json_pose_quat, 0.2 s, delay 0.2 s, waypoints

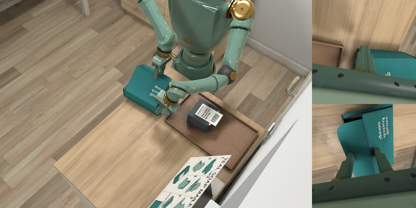R 498 67 950, 27 3 -96, 96 9 28, 46. L 636 179 883, 23 -32 -92, 6 -94 35, 0. Base. Camera 1219 616 2061, -43 -34 -84, -64 77 2
{"right": {"position": [0.498, 0.067, 0.950], "rotation": [0.093, 0.666, 0.733, 0.103], "gripper": 0.046}, "left": {"position": [0.636, 0.179, 0.883], "rotation": [0.171, 0.978, 0.051, 0.107], "gripper": 0.000}, "base": [0.000, 0.000, 0.000]}

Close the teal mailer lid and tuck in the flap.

{"right": {"position": [0.498, 0.067, 0.949], "rotation": [0.097, 0.666, 0.732, 0.106]}, "left": {"position": [0.633, 0.111, 0.853], "rotation": [0.193, 0.980, 0.045, 0.013]}, "base": [0.000, 0.000, -0.001]}
